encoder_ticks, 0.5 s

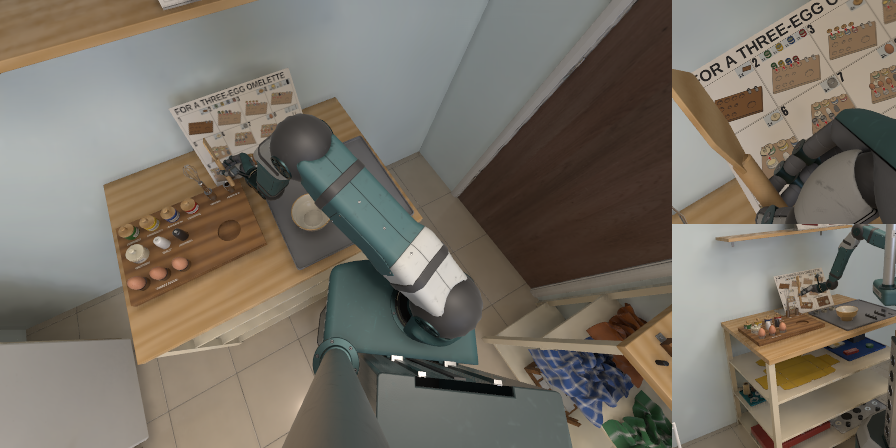R joints -54 60 96 -43 82, 452 594 1030, -6 92 -39, 99 1 -13, 10, tips 15 33 124, 21 58 125, 3 59 125. Torso joints 800. Base. Camera -2 179 1727, 39 4 -92, 10 -100 0
1437,2731,3139,1558,2982,10,15,33,124,21,58,125,3,59,125,800,0,0,2048

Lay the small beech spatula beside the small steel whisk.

1425,2800,3069,1474,2940,0,17,52,117,20,47,121,4,53,122,800,0,0,2048
